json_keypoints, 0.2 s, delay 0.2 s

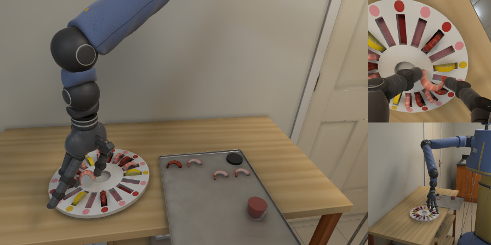R 804 15 83, 12 -2 -99, 10 99 -1, 82, tips 0 -24 176, 15 124 157, -15 38 179. Base. Camera 343 381 567, 37 -79 -49, -89 -45 3
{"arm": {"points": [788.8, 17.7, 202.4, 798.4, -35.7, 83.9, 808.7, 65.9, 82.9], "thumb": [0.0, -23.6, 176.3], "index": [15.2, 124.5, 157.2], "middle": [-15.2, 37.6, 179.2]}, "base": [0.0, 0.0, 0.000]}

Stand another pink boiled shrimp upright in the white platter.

{"arm": {"points": [799.7, 49.5, 178.1, 833.2, 0.2, 65.2, 836.3, 87.3, 61.7], "thumb": [0.0, -17.5, 174.3], "index": [15.2, 126.8, 155.6], "middle": [-15.2, 28.4, 177.6]}, "base": [0.0, 0.1, 0.000]}
